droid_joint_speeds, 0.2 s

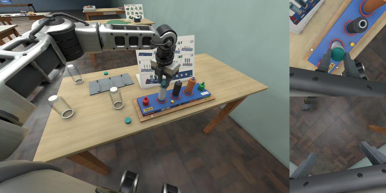R joints 139 90 -120 112 -83 107 -72, 330 -431 228, 1 0 -100, 100 9 1, 110. L joints 98 18 -97 82 -88 77 34, 519 30 159, 17 -9 -98, -50 -87 0, 30. Torso joints 350. Base. Head 15 46. Camera 118 21 464, 67 18 -72, 26 -97 0

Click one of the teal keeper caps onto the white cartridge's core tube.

[0.00, 0.00, 0.00, 0.00, 0.00, 0.00, 0.00, 0.00, -0.02, -0.34, -0.01, -0.62, 0.33, 0.47, -0.33, 0.84, 0.000, 0.000, 0.000, 0.00, 0.00, 0.00]
